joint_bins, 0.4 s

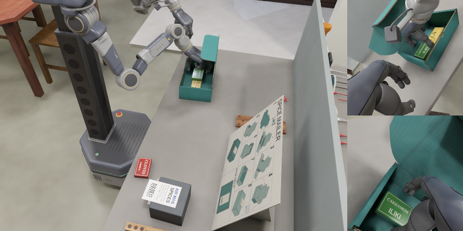R joints 0 34 -51 88 -1 -85 48, 500 35 59, 0 0 -100, 100 8 0, 76, tips 15 1 124, 24 92 125, 7 92 125, -10 40 66, -21 39 59. L joints 82 41 -87 130 43 -84 9, 383 188 137, 0 0 -100, -91 42 0, 31, tips 15 -24 124, 23 -70 125, 6 -70 125, -10 -41 66, -22 -39 60. Torso joints 587. Base. Camera 698 -1132 942, -19 67 -72, 97 26 -1

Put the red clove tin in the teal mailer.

160 122 131 181 134 91 104 203 128 128 128 128 128 128 128 128 128 128 128 128 128 128 128 128 128 128 128 128 128 128 83 128 128 128 128 128 128 128 128 128 128 128 128 128 128 128 128 128 128 128
